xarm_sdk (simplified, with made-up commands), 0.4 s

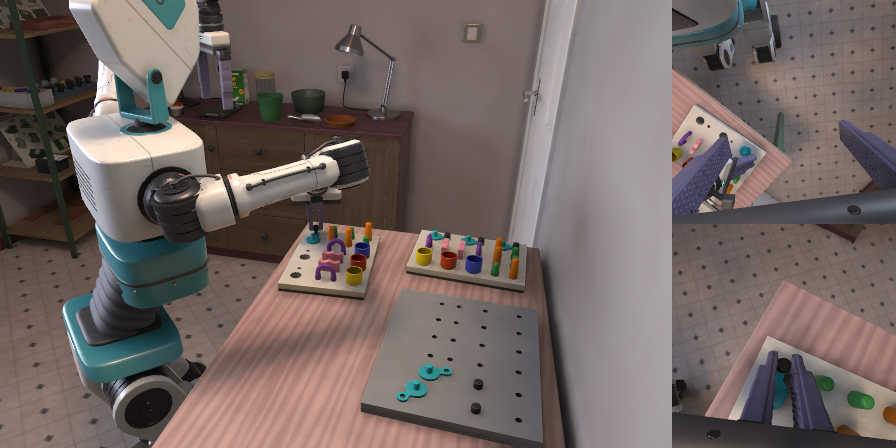R 509 66 857, 22 40 -89, 87 -49 0, 16. L 309 209 1214, 0 0 -100, 0 100 0, 128. Camera -212 -1112 1555, 50 74 -45, 83 -56 0
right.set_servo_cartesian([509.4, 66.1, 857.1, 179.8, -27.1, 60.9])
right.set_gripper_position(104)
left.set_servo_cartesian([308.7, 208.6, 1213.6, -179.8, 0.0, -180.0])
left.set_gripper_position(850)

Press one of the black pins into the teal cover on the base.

right.set_servo_cartesian([509.4, 66.1, 849.1, 179.8, -27.0, 60.8])
right.set_gripper_position(0)
left.set_servo_cartesian([308.7, 208.5, 1213.6, -179.8, 0.0, -179.9])
